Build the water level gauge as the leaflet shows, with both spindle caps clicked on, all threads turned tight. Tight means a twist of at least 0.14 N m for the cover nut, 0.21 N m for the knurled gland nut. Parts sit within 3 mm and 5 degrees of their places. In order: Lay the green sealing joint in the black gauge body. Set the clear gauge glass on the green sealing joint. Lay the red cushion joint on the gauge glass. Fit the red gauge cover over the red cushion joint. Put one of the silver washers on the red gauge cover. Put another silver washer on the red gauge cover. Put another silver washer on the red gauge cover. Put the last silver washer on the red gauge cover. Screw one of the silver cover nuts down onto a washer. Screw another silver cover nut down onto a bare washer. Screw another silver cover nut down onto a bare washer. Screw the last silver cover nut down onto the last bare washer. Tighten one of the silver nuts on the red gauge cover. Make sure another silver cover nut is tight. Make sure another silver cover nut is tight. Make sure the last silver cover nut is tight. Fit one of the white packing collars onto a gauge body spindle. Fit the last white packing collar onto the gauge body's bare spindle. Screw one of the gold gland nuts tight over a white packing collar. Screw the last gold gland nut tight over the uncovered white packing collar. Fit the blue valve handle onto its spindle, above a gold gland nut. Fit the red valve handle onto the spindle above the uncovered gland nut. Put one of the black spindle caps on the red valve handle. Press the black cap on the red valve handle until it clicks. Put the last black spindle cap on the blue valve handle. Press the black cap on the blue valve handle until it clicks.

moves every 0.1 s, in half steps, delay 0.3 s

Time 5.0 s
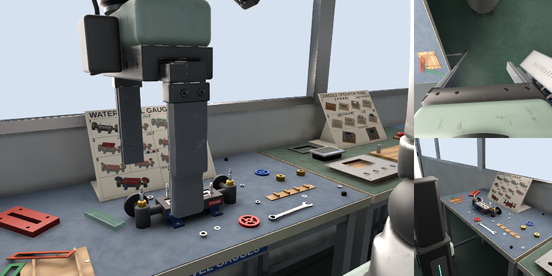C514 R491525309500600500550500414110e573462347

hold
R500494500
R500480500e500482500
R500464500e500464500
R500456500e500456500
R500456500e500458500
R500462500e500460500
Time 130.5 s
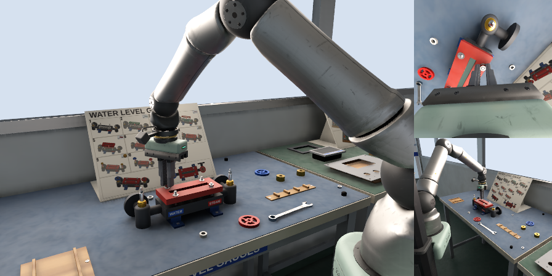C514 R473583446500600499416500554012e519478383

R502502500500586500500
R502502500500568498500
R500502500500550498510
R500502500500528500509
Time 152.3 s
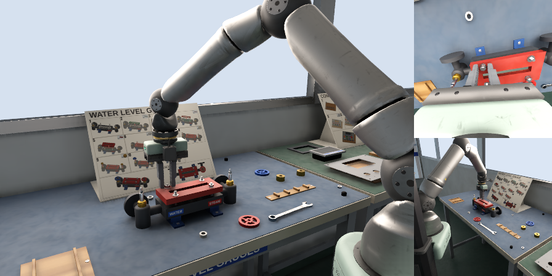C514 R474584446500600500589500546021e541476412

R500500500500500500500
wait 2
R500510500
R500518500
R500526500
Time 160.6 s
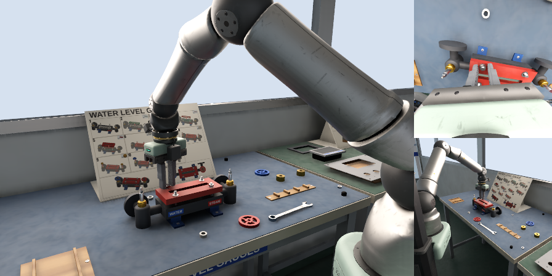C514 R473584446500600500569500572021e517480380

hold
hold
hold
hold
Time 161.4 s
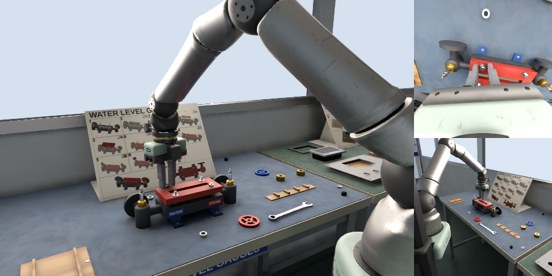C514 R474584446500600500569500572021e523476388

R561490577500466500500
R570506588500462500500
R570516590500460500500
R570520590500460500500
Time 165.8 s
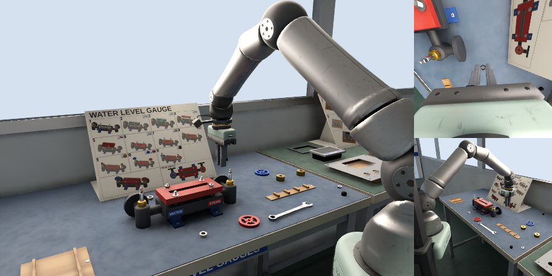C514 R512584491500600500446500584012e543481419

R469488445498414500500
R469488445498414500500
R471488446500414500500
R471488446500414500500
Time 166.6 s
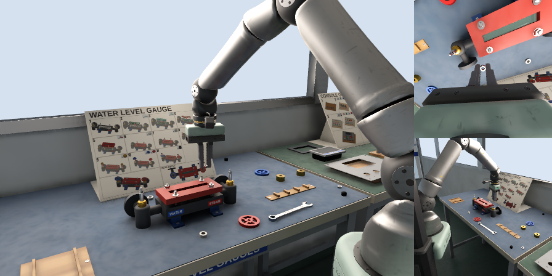C514 R499577467500600500405500468012e548470410

R469488447500414500500e513490493
R469490447500414500500
R471490446498416500500
R469490445498416500500
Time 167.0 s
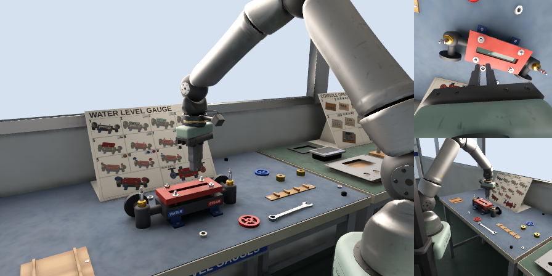C514 R492575455500600500445500416012e550467406

R469492447500414500500
R471496448500416500500
R476504454500428500500
R481512466500446500500
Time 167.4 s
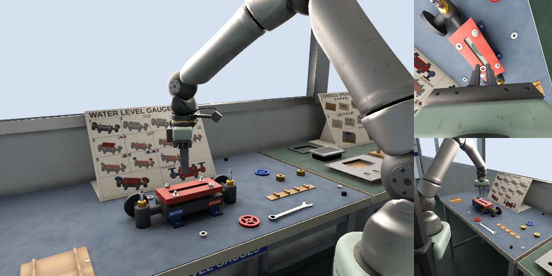C514 R485573443500600500508500400012e552466405

R488524481500470500500
R497530494500490500500
R500520500
R500506500
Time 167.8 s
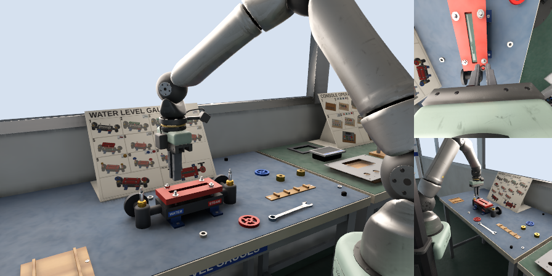C514 R480574434500600500554500416012e551466405

hold
hold
hold
hold
hold
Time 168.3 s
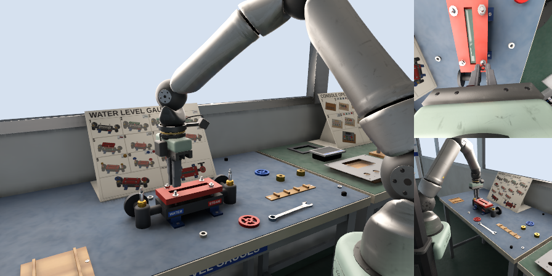C514 R480578433500600500556500417012e550468407

R500510502
R500518502
R500520500
R500516500
R500510500
R500504500
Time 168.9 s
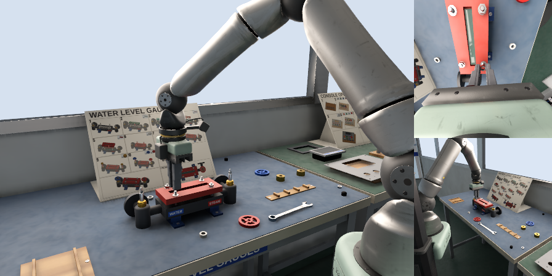C514 R480580434500600500556500417012e549468407

hold
R498502498
R500502498
hold
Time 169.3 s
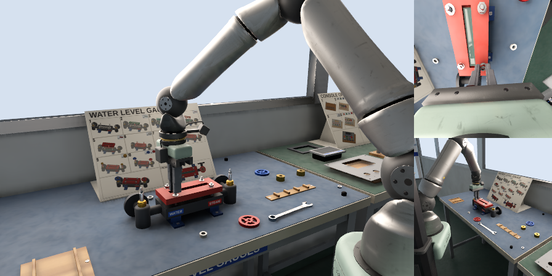C514 R480582434500600500556500417012e548469408

R502500502
R502500502
hold
R498500500
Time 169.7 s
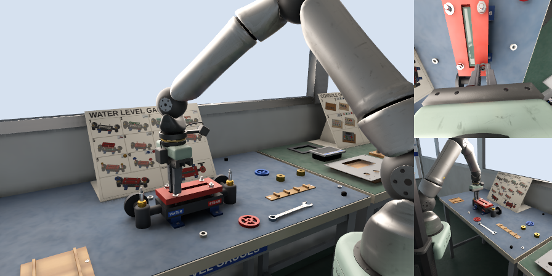C514 R480582433500600500556500417012e548469408

hold
hold
hold
R500504500
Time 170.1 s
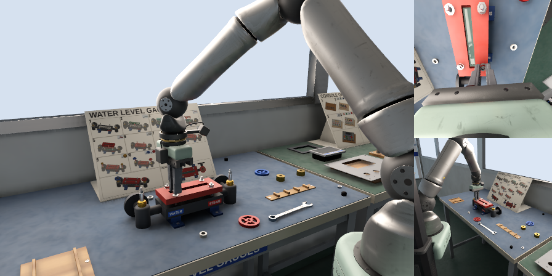C514 R480582434500600500556500417012e548469408

R500506500500506500500
R500504500500534500500
R500502500500566500500e493498491
R500502500500590500500
R500504500500606500500
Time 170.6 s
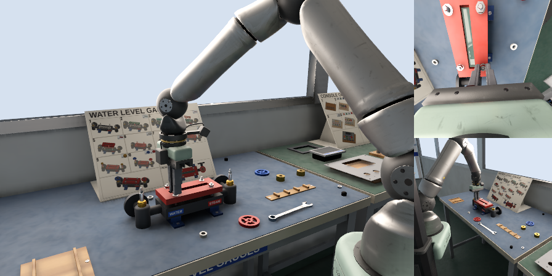C514 R480583433500600500551500414012e548470408

R500504500500612500500
R500504500500612500500
R500504500500612500500
R500504500500612500500
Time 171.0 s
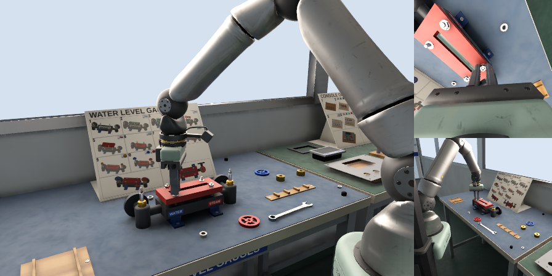C514 R480583433500600500482500402012e545468404

R500504500500612500500
R500504500500612500500
R500504500500614500500
R500504500500614498500
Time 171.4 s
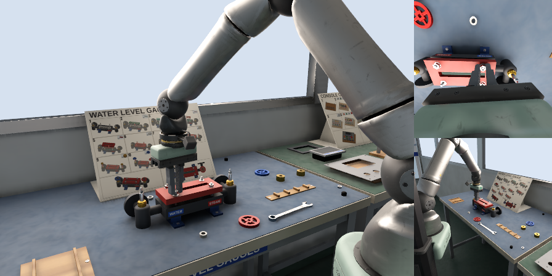C514 R480583433500600500414500449012e541467397

R500504500500612498500e482502478
R500502500500612500500
R500502500500614500500
R500502500500610500500
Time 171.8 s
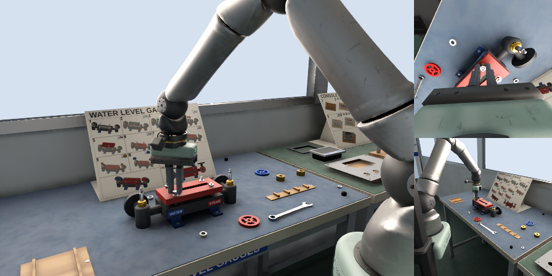C514 R480583433500600500405500532012e536467391

R500502500500600500500
R500502500500586498500
R500502500500568498500
R500502500500550500510
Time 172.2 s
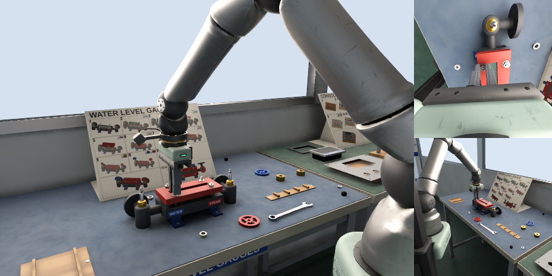C514 R480583433500600500462500592012e532468385

R500502500500526500509
R500502500
hold
R500500500500494500500
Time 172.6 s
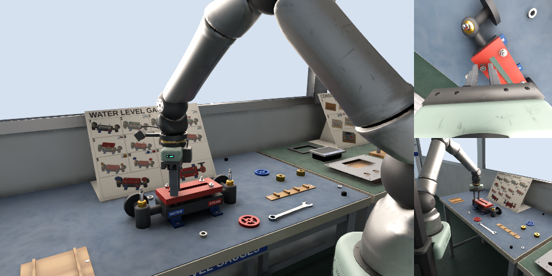C514 R480583433500600500508500600021e529469381

R500500500500466500500
R500500500500432500500
R500500502500408500500
R500500500500392500500e525494532
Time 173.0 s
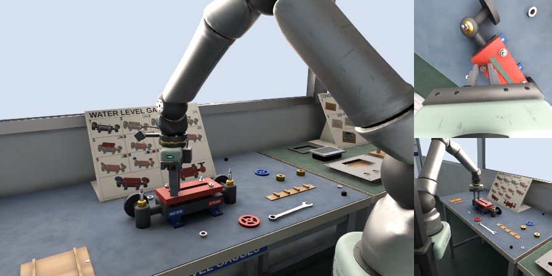C514 R480584433500600500503500600021e529469381

R500500500500386500500
R502500502500386502500
R500500500500386502500
R500500500500386500500
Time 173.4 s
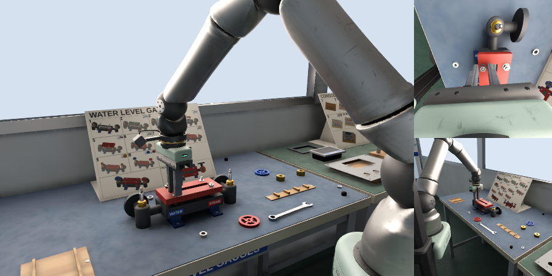C514 R480584433500600500435500576021e532468386

R500500500500386498500
R500502500500384500500
R500502500498384500500
R500500500500386500500
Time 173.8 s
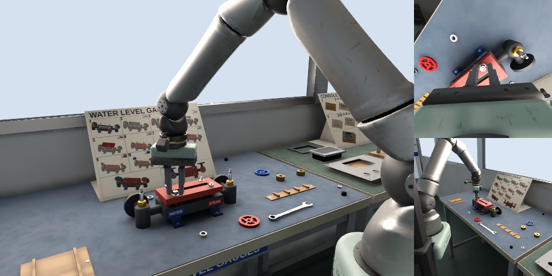C514 R480584434500600500400500499021e537467392

R500500500500386500500e521502532
R500500498500386500500
R500502500500386500500
R500502500500384500500
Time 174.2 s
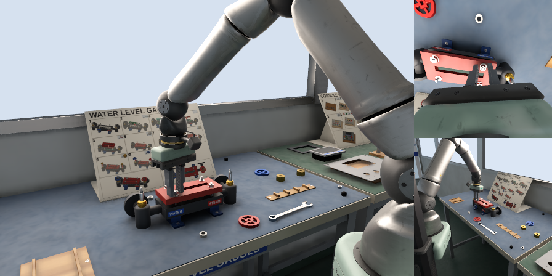C514 R480584433500600500438500422021e541468398

R500500500500384500500
R500500500500386500500
R500500500500386500500e523514536
R500500500500386500500
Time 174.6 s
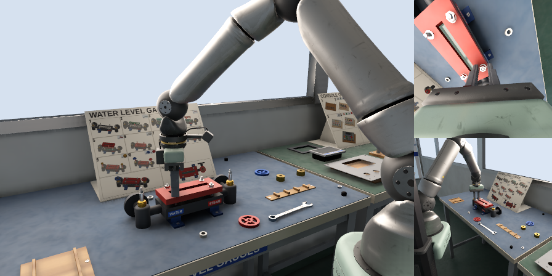C514 R480584433500600500521500402021e545469405

R500500502500386500500
R500500500500386500500
R500502500498398500500
R500502500500412500500
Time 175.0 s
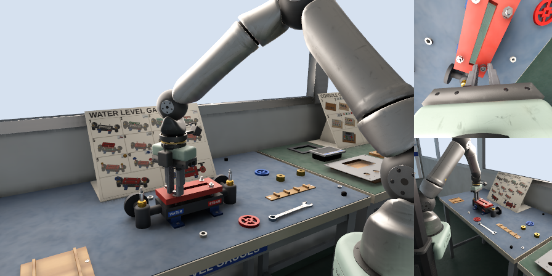C514 R480584433500600500589500454021e550472413

R500502500500430500500
R500500498500450500479
R500500500500474500500
hold
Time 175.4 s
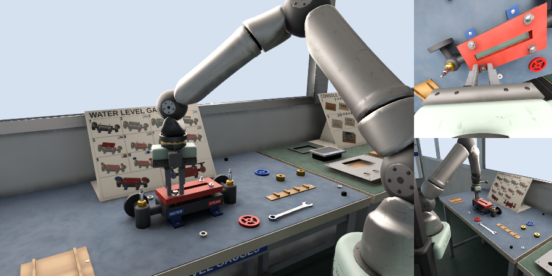C514 R480584433500600500596500526021e554475419

hold
hold
hold
R500500500500534500500
R500500500500570500500e491490485
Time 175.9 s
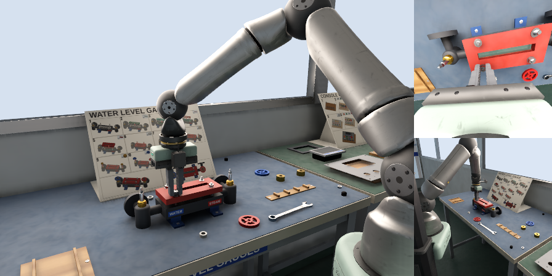C514 R480584434500600500591500542012e555476421

R500500500500594500500
R500500500500608500500
R500500500500614500500
R500500500500614500500
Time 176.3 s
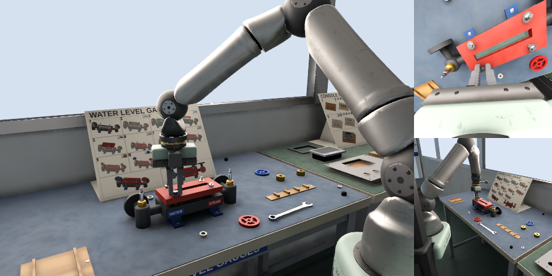C514 R480584434500600500600500508012e554475419

R500500500500614500500
R500500500500616500500
R500500500500614498500
R500500500500614498500
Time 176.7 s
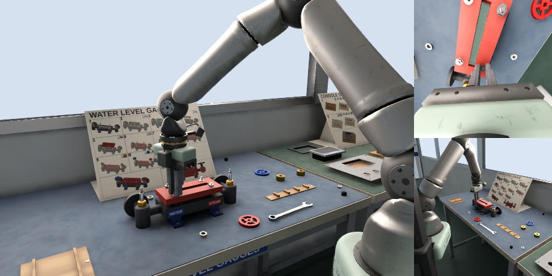C514 R480584434500600500570500429012e549471412

R498500500500614500500e484494475
R498500500500614500500
R498500500500616500500
R498500500500614500500
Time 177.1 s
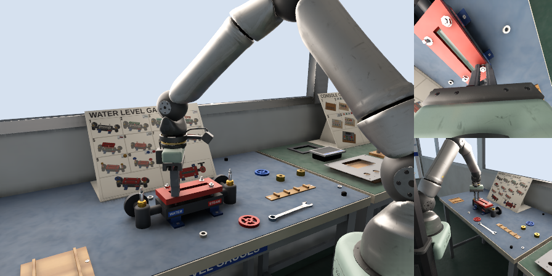C514 R480584433500600500490500401012e544469404

R500500500500614500500
R500498500500614500500
R500498500500616500500
R500498500502616500500
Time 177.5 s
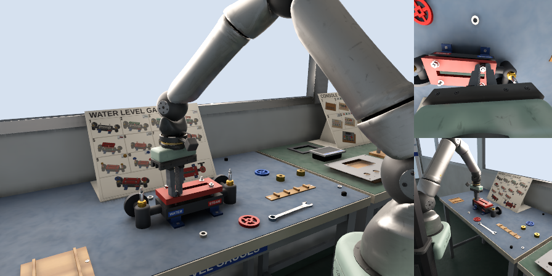C514 R480584433500600499417500445012e540468398

R500498500500614500500e484500475
R500498500500614500500
R500498500500614500500
R500498500500614498500
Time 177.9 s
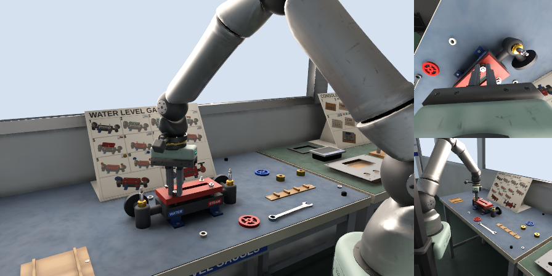C514 R480584433500600500405500530012e536468391

R500498500500604498500
R500498500500588500500
R500498500500568500500
R500498500500550500510
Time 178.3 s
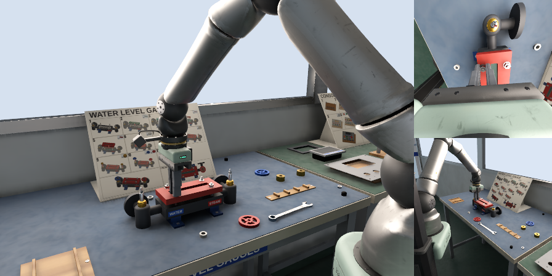C514 R480584433500600499461501592012e531469385

R500498500500528500509
R502500500500502500500
R500502500500466500500e509496513
R500500500500432500500
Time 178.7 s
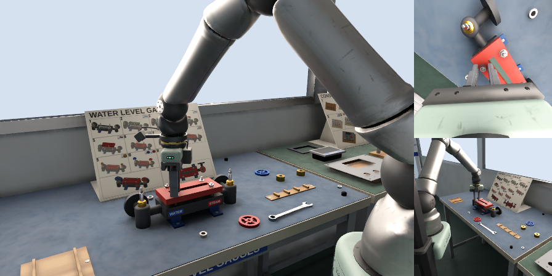C514 R480584434500600500507500600022e528470381

R500500502500406500500
R500500500500392500500
R500500500500386500500
R500500500500386500500
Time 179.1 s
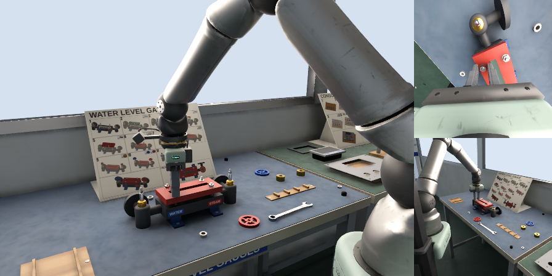C514 R480584433500600499473500596021e530469383

R500500500500386500500
R500500500500386500500e525498532
R500500500500384500500
R502500500500384500500
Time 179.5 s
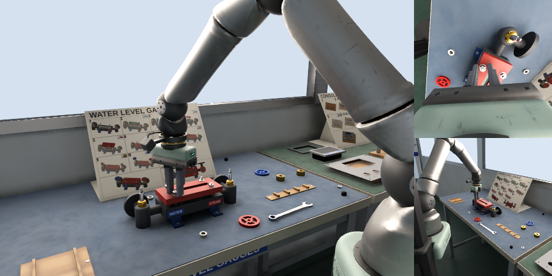C514 R480584434500600500409500541021e534468389

R500500498498386500500
R500500500498386500500
R500500502500386500500
R500500500500386500500
